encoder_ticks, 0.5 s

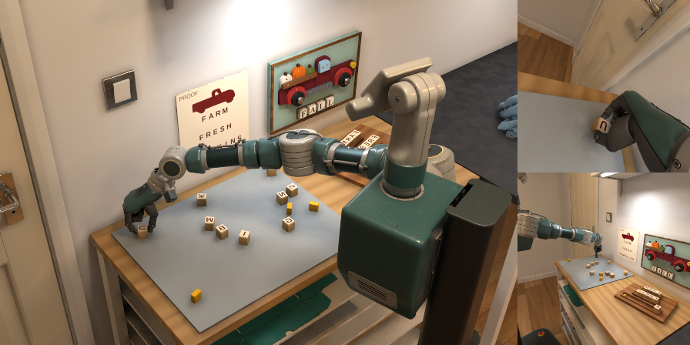R joints 74 5 -85 37 89 -44 -19, 727 63 35, 0 -1 -100, 69 73 -1, 11, tips 15 27 124, 15 63 125, 6 44 72, -10 40 64, -21 39 58. Torso joints 685. Base. Camera -325 937 1220, 48 -64 -60, -80 -61 0
2893,2102,1081,2469,3059,1542,1827,11,15,27,124,15,63,125,6,44,72,-10,40,64,-21,39,58,685,0,0,2048

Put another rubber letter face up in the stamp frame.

2947,2157,1045,2569,3085,1516,1870,0,16,42,120,18,50,122,6,44,68,-10,40,60,-21,39,55,685,0,0,2048
